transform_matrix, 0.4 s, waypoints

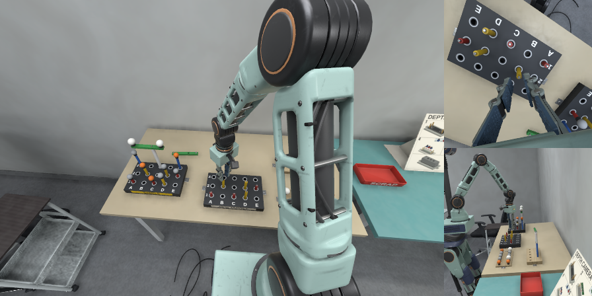R 412 161 131, 0 0 -100, -70 72 0, 25. Base. Camera -1 141 758, 67 5 -74, 7 -100 0
matrix: -0.718 -0.696 -0.003 0.412 -0.696 0.718 0.001 0.161 0.001 0.003 -1.000 0.131; gripper: 0.025
base: 0.000 0.000 0.000

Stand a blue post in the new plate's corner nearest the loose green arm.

matrix: -0.718 -0.696 -0.005 0.439 -0.696 0.718 0.001 0.113 0.003 0.004 -1.000 0.171
